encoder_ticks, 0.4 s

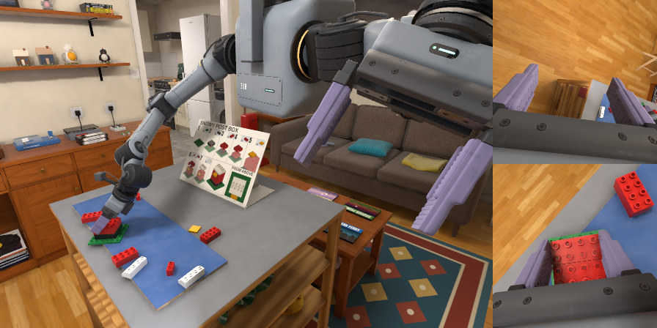R joints 47 38 -81 94 -38 -71 -44, 541 -219 58, 59 -29 -75, -44 -90 0, 63. L joints 77 125 -56 130 -65 15 -44, 325 531 452, 59 -3 -80, 38 -87 32, 94. Torso joints 748. Base. Camera 508 658 551, -46 -80 -38, -86 51 -2
2587,2480,1124,3120,1610,1243,1546,63,2926,3467,1407,3530,1305,2218,1552,94,748,0,0,2048

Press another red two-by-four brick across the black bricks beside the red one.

2587,2480,1123,3119,1612,1245,1545,77,2926,3467,1406,3530,1306,2217,1552,94,748,0,0,2048
